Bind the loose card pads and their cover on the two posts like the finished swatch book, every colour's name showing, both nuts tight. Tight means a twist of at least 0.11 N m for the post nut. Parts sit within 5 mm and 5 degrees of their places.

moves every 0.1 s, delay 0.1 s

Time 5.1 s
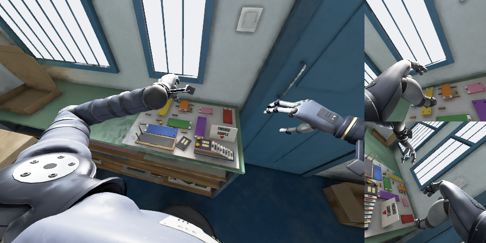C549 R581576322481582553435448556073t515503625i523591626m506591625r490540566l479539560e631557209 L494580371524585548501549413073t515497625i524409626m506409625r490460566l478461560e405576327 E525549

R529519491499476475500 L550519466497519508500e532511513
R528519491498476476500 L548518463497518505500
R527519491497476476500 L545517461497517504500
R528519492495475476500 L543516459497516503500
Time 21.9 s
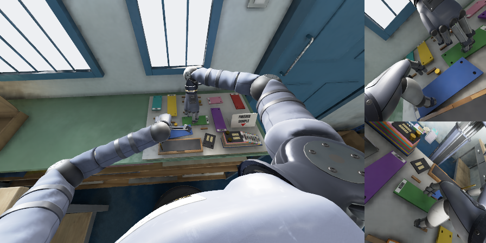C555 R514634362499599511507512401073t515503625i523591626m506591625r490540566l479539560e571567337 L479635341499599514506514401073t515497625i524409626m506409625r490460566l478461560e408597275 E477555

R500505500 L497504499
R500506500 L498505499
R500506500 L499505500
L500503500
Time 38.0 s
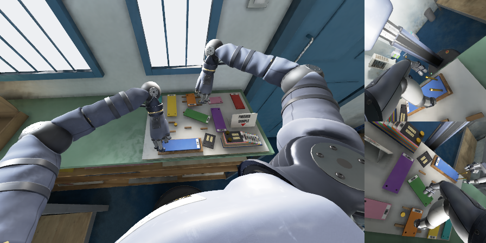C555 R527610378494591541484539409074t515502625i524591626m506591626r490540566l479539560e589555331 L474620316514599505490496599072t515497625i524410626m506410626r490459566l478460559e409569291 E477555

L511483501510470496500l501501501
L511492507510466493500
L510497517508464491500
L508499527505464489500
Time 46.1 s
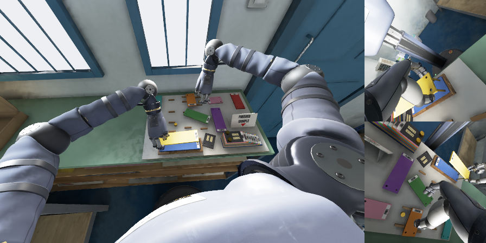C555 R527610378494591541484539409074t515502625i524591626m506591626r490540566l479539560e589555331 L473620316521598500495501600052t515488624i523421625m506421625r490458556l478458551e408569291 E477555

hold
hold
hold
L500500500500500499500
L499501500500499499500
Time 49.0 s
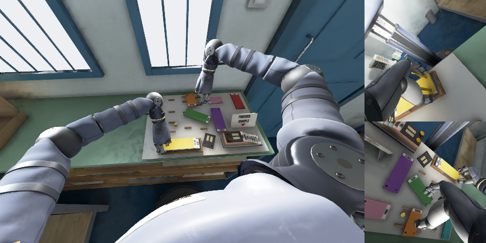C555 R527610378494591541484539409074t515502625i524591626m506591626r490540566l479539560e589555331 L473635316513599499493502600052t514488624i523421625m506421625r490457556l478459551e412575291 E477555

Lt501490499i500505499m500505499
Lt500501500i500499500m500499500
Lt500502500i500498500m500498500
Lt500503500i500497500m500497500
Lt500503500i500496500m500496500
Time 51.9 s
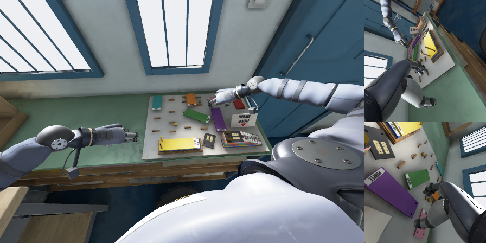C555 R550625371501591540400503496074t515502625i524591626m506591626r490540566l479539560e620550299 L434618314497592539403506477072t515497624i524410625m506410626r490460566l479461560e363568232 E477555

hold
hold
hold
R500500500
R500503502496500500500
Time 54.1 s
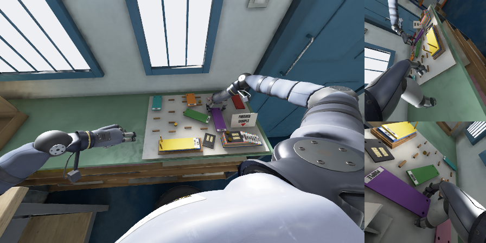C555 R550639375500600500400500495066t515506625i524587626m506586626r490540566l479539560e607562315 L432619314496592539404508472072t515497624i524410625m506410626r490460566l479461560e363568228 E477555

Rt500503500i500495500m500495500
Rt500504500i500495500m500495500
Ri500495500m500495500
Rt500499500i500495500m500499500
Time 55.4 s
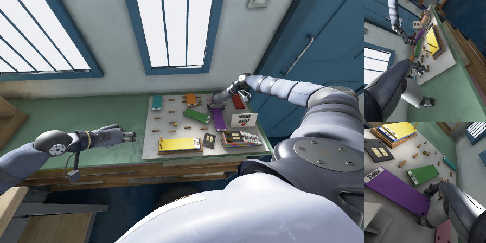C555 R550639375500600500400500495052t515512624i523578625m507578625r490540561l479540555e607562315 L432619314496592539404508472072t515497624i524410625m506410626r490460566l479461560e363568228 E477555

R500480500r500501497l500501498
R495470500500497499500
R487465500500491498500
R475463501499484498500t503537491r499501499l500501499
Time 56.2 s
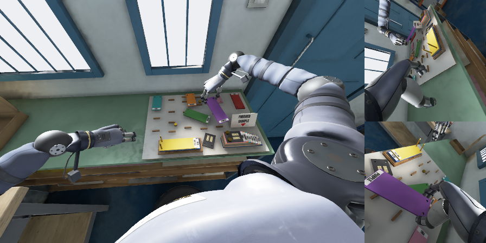C555 R535617375504600500408504461052t515511624i523578625m507578625r490542557l478541551e598559324 L432619314496592539404508472072t515497624i524410625m506410626r490460566l479461560e363568228 E477555

R448489474497471496500
R450494470497474496500e458501521
R451498466497475497500e458501518
R453500463496476497500e457503515
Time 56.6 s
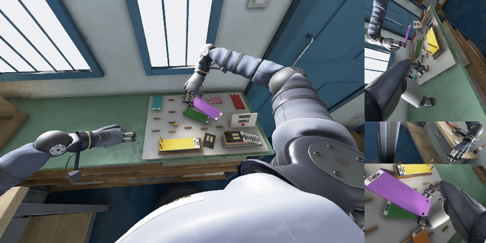C555 R513611365511599500434507426052t515511624i523578625m506578625r490542556l478542551e580559336 L432619314496592539404508472072t515497624i524410625m506410626r490460566l479461560e363568228 E477555

R456502460496477497500e459505511
R460502457496478497500e459503509
R463502454496479497500
R466503452496481498500
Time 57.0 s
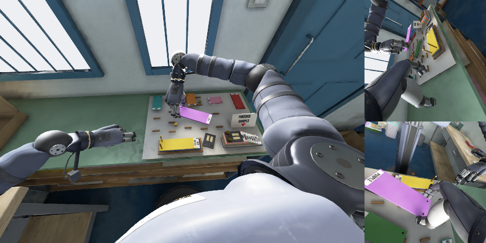C555 R494612348516599499464505407052t515511624i523578625m506578625r490542556l478542551e562560341 L432619314496592539404508472072t515497624i524410625m506410626r490460566l479461560e363568228 E477555

R469504450496482498500
R472504452497483498500
R475504456497485498500e463505498
R480504465497488498500
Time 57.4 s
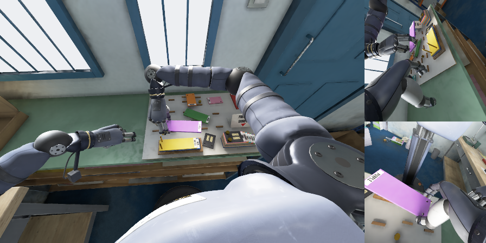C555 R480613328520598499491501400052t515511624i523578625m506578625r490542556l478542551e545564342 L432619314496592539404508472072t515497624i524410625m506410626r490460566l479461560e363568228 E477555

R486504477498492499500
R493507487498495500500
R497510494
R499510497
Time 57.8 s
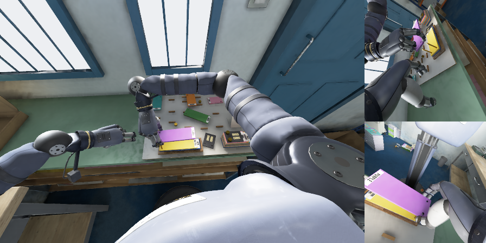C555 R473615317522598499504498400052t515511624i523578625m506578625r490542556l478542551e535565341 L432618314496592539404508472072t515497624i524410625m506410626r490460566l479461560e363568228 E477555

R500505499500500500500
hold
hold
hold
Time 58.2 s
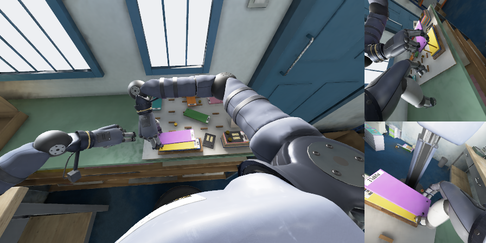C555 R473618316521598499506497400052t515511624i523578625m506578625r490542556l478542551e535567340 L432618314496592539404508472072t515497624i524410625m506410626r490460566l479461560e363568228 E477555

L500500500
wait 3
R501499500501499500500
R503500500502499502500
R503501500502499503500
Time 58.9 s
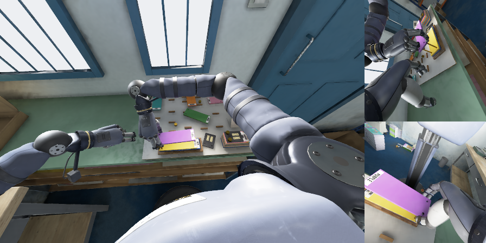C555 R473618316521598500507498400052t515511624i523578625m506578625r490542556l478542551e535567340 L432619314496592539404508472072t515497624i524410625m506410626r490460566l479461560e363568228 E477555

R502502500
R500503499
R500505499
R500504500
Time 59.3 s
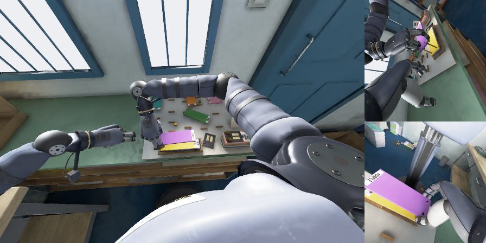C555 R474619316519598501507500400052t515511624i523578625m506578625r490542556l478542551e537567341 L432618314496592539404508472072t515497624i524410625m506410626r490460566l479461560e363568228 E477555

R500502500
Ri500482497m499481495r500501499
hold
hold
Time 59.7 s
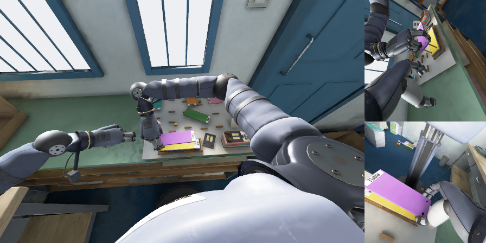C555 R474620316519598501507500400052t515511624i524578625m506578625r490543556l478542551e536568340 L432618314496592539404508472072t515497624i524410625m506410626r490460566l479461560e363568228 E477555

R500500500
R500501500
R499503500
R499503500
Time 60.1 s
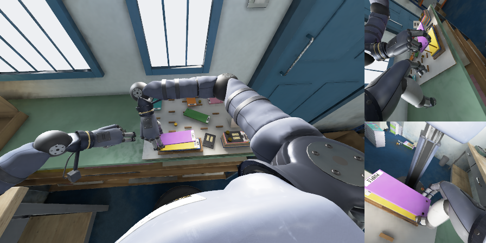C555 R473620316519598501507500400052t515511624i525578625m506578625r490543556l478542551e536568340 L432618314496592539404508472072t515497624i524410625m506410626r490460566l479461560e363568228 E477555

R500502500
R500502500
hold
R501502499500500501500
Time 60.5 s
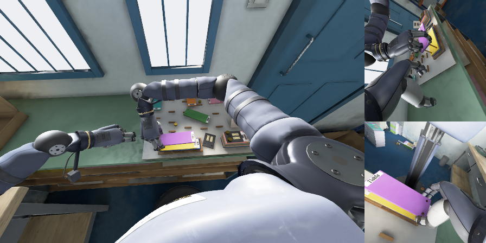C555 R473621316519598501507500400052t516511624i525578625m506578625r490543556l478542551e536568340 L432618314496592539404508472072t515497624i524410625m506410626r490460566l479461560e363568228 E477555

R501502499500500502500
R501503500500500502500
hold
hold
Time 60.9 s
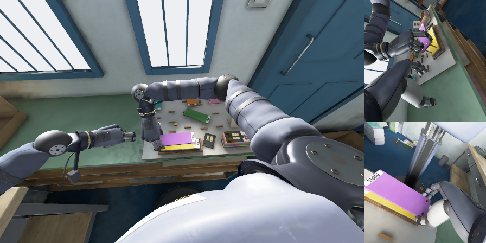C555 R473622316516599501507500400052t516511624i525578626m506578625r490543556l478542551e537569340 L432619314496592539404508472072t515497624i524410625m506410626r490460566l479461560e363568228 E477555

hold
R501508500500501501500
R500517500
R500521500499500501500e500506498
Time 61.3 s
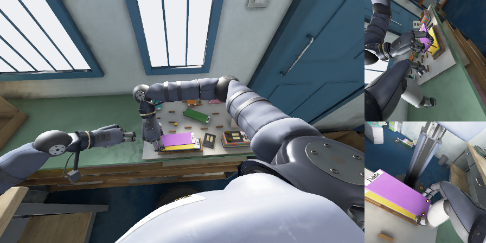C555 R474625316515599501506500400052t516511624i525578626m506578625r490543556l478542551e538570340 L432618314496592539404508472072t515497624i524410625m506410626r490460566l479461560e363568228 E477555

R500519500499500501500e501506498
R501516500500500502500
R501512500500500502500
R501506500500500502500
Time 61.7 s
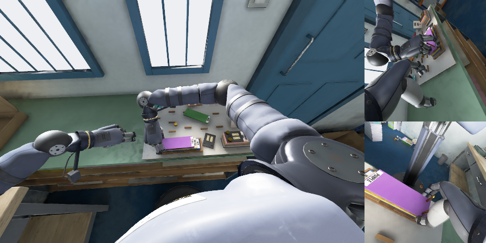C555 R474632316513599500506500400052t516511624i525578626m506578625r490543556l478542551e539573339 L432619314496592539404508472072t515497624i524410625m506410626r490460566l479461560e363568228 E477555

hold
hold
R500500500t502529495i498486498m499486497
Rt501510499i499495499m500495499
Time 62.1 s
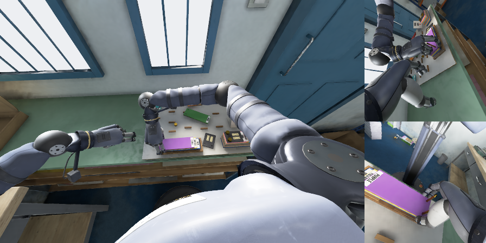C555 R474633316512599500506500400052t516511624i525578626m506578625r490543556l478542551e539574339 L432619314496592539404508472072t515497624i524410625m506410626r490460566l479461560e363568228 E477555

Rt500499500i500501500m500501500
Rt500498500i501502500m500502500
Rt500497500i501503500m500503500
Rt500497500i500504500m500504500
Rt500492500i499510500m500511500r500498504l500499502
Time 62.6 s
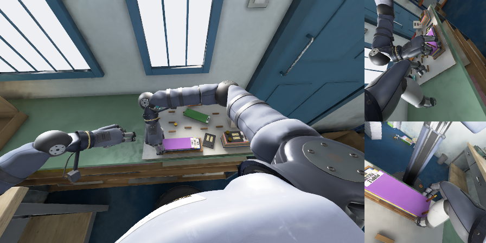C555 R474633316512599500506500400058t516508624i525581626m506581625r490543556l478542551e539574339 L432619314496592539404508472072t515497624i524410625m506410626r490460566l479461560e363568228 E477555

Rt500494500i499508500m500508500l500498505
Rt499497500r500498507l500499504
Rt499501500
R500498500r500500504l501500502
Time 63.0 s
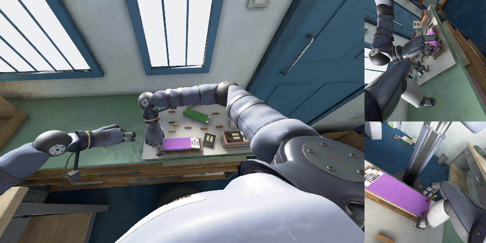C555 R474633316512599500506500400073t515502624i524590626m506590625r490541560l478540555e539574339 L432618314496592539404508472072t515497624i524410625m506410626r490460566l479461560e363568228 E477555

R500488500t500501500i499500500r500500502l500500502
R500476500r500500502l500500502
R501468500r500500502l500500502
R502465502502501501500
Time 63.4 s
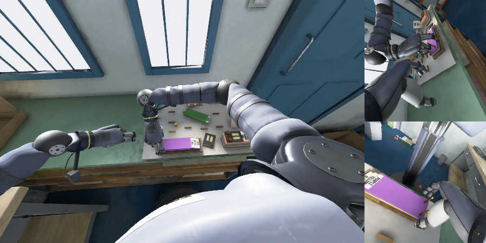C555 R473628316512599500506500400072t515503624i524590626m506590625r490540565l478540557e540572339 L432619314496592539404508472072t515497624i524410625m506410626r490460566l479461560e363568228 E477555

R507464509505503505500e518478507
R514465518507505509500l501499501e532475507
R522468528510507513500e548480503
R527473536513509516500e557483498
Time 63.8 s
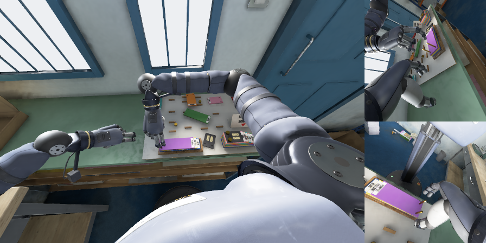C555 R477613320505600507502507400072t515503624i523590626m506590625r490541566l478540559e548563342 L432619314496592539404508472072t515497624i524410625m506410626r490460566l479461560e363568228 E477555

R530480542512511515500
R531488544509512511500
R530499545507513507500
R529509545505513504500
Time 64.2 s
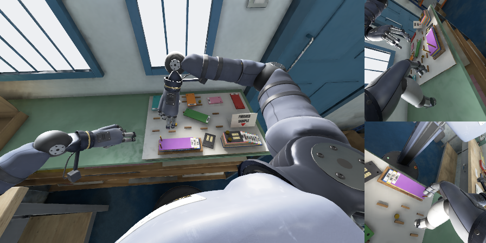C555 R488604338487596524483522404072t515503624i523590626m506590625r490540566l479539560e571558339 L432618314496592539404508472072t515497624i524410625m506410626r490460566l479461560e362568228 E477555

R527521542504512504500
R525530539504511503500
R523535536504510503500e517508490
R521535532503508503500e514507491
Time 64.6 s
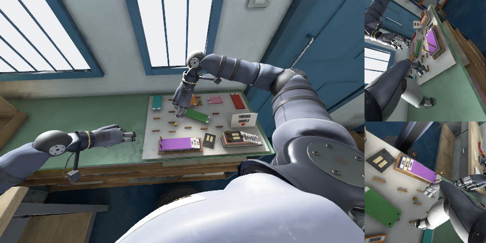C555 R500612356486593533465527410072t515503624i523590626m506590625r490540566l479539560e584561334 L432618314496592539404508472072t515497624i524410625m506410626r490460566l479461560e363568228 E477555

R516529524502506503500
R510521515502504502500
R505511507
hold
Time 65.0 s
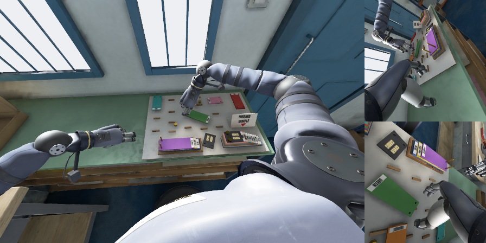C555 R507624367486592538455528415072t515503624i523590626m506590625r490540566l479539560e588564331 L432619314496592539404508472072t515497624i524410625m506410626r490460566l479461560e363568228 E477555

hold
hold
hold
R499505503494501497500t500499500i500501500m500501500
R498510507486501495500
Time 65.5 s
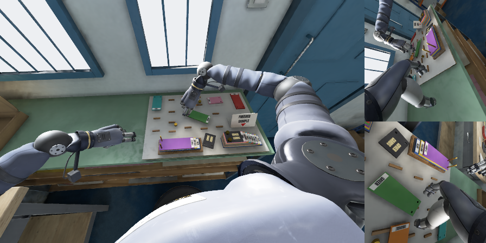C555 R508625368486591538455529415072t515503624i523590626m506590625r490540566l479539560e588564330 L432619314496592539404508472072t515497624i524410625m506410626r490460566l479461560e363568228 E477555

R495515510480500493500
R495518511478500492500
R496518508482500493500
R498516505487500495500
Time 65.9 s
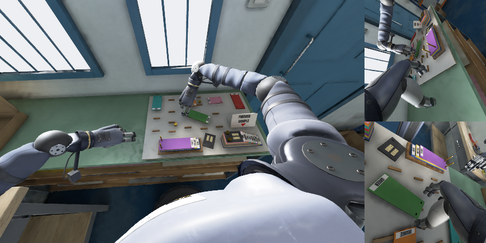C555 R507631371495599513456509411073t515502624i523591626m506591625r490540566l479539560e573568336 L432619314496592539404508472072t515497624i524410625m506410626r490460566l479461560e363568228 E477555

R499515503493501497500
R500514501
R501509500500500499500
hold
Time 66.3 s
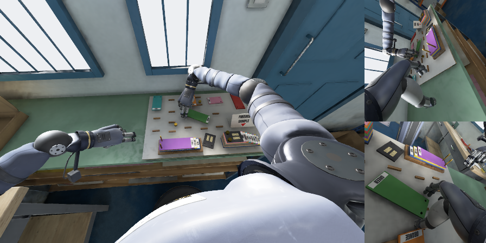C555 R507638372500600500456500410073t515502624i523591626m506591625r490540566l479539560e563572338 L432619314496592539404508472072t515497624i524410625m506410626r490460566l479461560e363568228 E477555

hold
hold
Rt500505500i500496500m500495500
hold
Rt500505500i500496500m500495500
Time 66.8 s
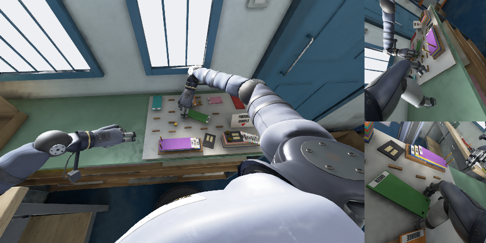C555 R507639372500600500456500410072t515503624i523590626m506590625r490540566l479539560e562572338 L432619314496592539404508472072t515497624i524410625m506410626r490460566l479461560e363568228 E477555

Rt500504500i500496500m500495500
Rt500504500i500496500m501495500
Rt500504500i500496500m501495500
Rt500504500i500496500m500495500
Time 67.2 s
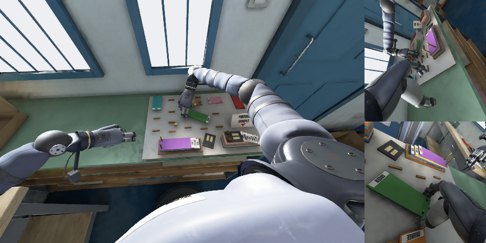C555 R507639372500600500456500410059t515509624i523584626m506583625r490540566l479539560e562572338 L432619314496592539404508472072t515497624i524410625m506410626r490460566l479461560e363568228 E477555

Rt500499500i500495500m500499500
Rt500499500i500495500
Rt500501500i501500500m500499500
Rt501517498i500495499m500492498r500500499l500500499
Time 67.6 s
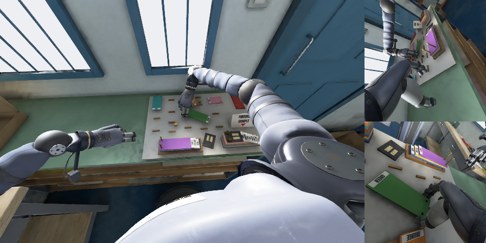C555 R507639372500600500456500410057t515509624i523580626m506581626r490540566l479539560e562572338 L432619314496592539404508472072t515497624i524410625m506410626r490460566l479461560e363568228 E477555

Rt502530495i499489498m499486496r500500497l500500497
Rt503538491i498483497m499482495
Rt503536492r500500497l501500497
Rt503537491i499481497m500480495r500500497l501501497
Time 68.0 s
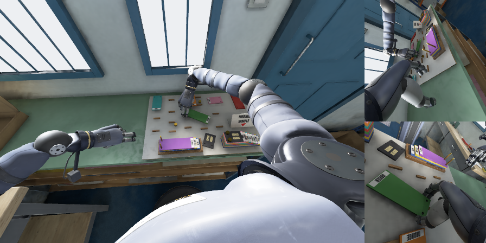C555 R507639372500600500456500410052t515513624i523580625m506579625r490540563l479539557e562572338 L432619314496592539404508472072t515497624i524410625m506410626r490460566l479461560e363568228 E477555

Rr500500497
Rr500500497l500500498
Rr500500497l500500498
R500494500
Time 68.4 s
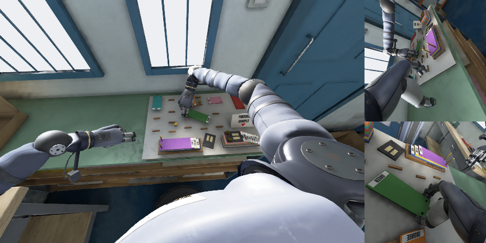C555 R507639372500600500456500410052t515512624i524579625m507579625r490540560l479540554e562572338 L432619314496592539404508472072t515497624i524410625m506410626r490460566l479461560e363568228 E477555

R500483500
R497474495500499500500r499501498l500501499e507486503
R492472486500496499500
R485475475500493497500
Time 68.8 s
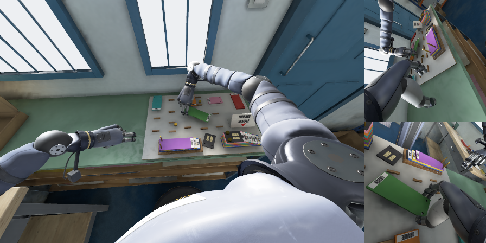C555 R506631370500600500457500410052t515512624i524579625m507579625r490541557l479540552e564569338 L432619314496592539404508472072t515497624i524410625m506410626r490460566l479461560e363568228 E477555

R478481464499490496500r500501499l500501499
R473485457499489496500
R472487453499488495500
R473488453499487495500r500502499e480496505
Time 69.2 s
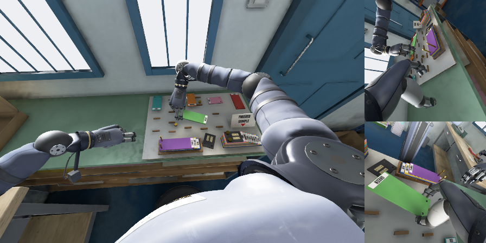C555 R496623355506600500471502404052t515512624i524579625m507579625r490542556l478542551e563567339 L432619314496592539404508472072t515497624i524410625m506410626r490460566l479461560e363568228 E477555

R472488453498487495500e474495505
R471488453498488496500
R472488453498488496500
R474489456498488495500
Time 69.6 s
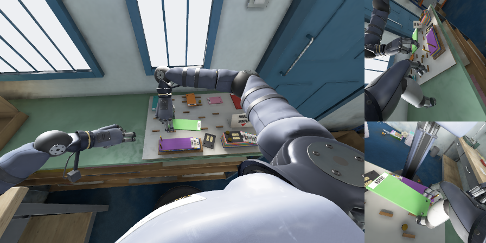C555 R484618334513599500490502401052t515512624i524579625m507579625r490543556l478542551e553565341 L432619314496592539404508472072t515497624i524410625m506410626r490460566l479461560e363568228 E477555

R476490461498489496500
R481493468498492497500
R487497478498495498500e480500498
R493502487498497499500e487499499
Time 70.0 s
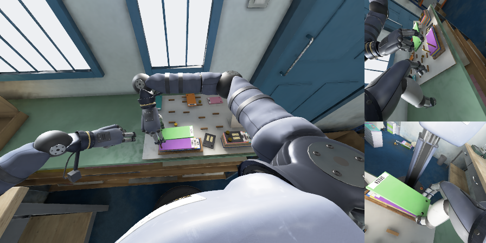C555 R475615319519598500505499400052t515512624i524579625m507579625r490543556l478542551e540566341 L432619314496592539404508472072t515497624i524410625m506410626r490460566l479461560e363568228 E477555

R497508493499498499500
R498509497
R499505499
hold
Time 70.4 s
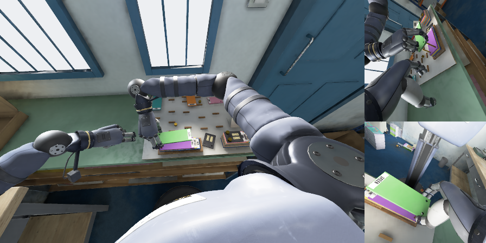C555 R473617316520598499507498400052t515512624i524579625m507579625r490543556l478542551e535567341 L432618314496592539404508472072t515497624i524410625m506410626r490460566l479461560e363568228 E477555

hold
R501500500
R502501500501500502500
R502502500502501504500
R502503500
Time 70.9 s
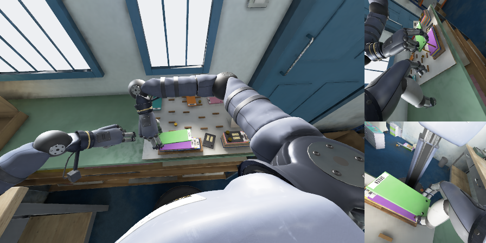C555 R473617316519598500507499400052t515512624i524579625m507579625r490543556l478542551e536567341 L432618314496592539404508472072t515497624i524410625m506410626r490460566l479461560e363568228 E477555

R501503500
R500504500
R500505500
R500504500
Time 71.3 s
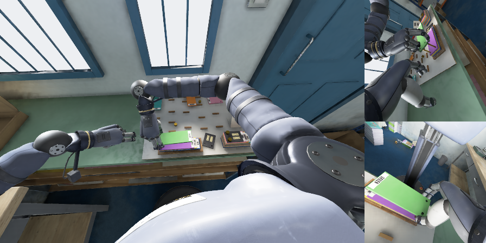C555 R473619316516599501506500400052t515512624i524579625m507579625r490543556l478542551e538568341 L432618314496592539404508472072t515497624i524410625m506410626r490460566l479461560e363568228 E477555

hold
hold
hold
R499500499
R499501499501500499500
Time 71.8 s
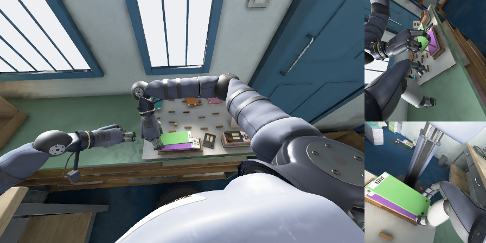C555 R473620316516599501506500400052t515512624i524579625m507579625r490543556l478542551e538568340 L432618314496592539404508472072t515497624i524410625m506410626r490460566l479461560e363568228 E477555

hold
R499502500
R500502500
R500502500
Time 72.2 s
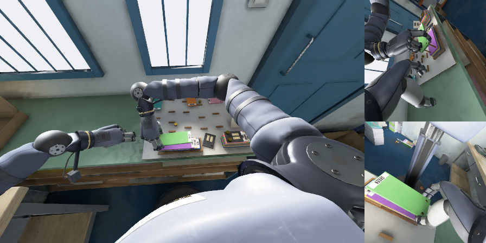C555 R473621316517599502506501400052t516512625i524579625m507579625r490543556l478542551e537568340 L432618314496592539404508472072t515497624i524410625m506410626r490460566l479461560e363568228 E477555

R500501500500499501500
R500501499500499502500
R501501499500500502500
R501501500500500502500
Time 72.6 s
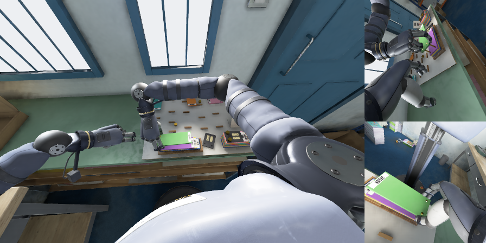C555 R473621316516599502507501400052t516512625i524579625m507578625r490543556l478542551e537569340 L432618314496592539404508472072t515497624i524410625m506410626r490460566l479461560e363568228 E477555

R501501501
hold
hold
R500507500499500501500
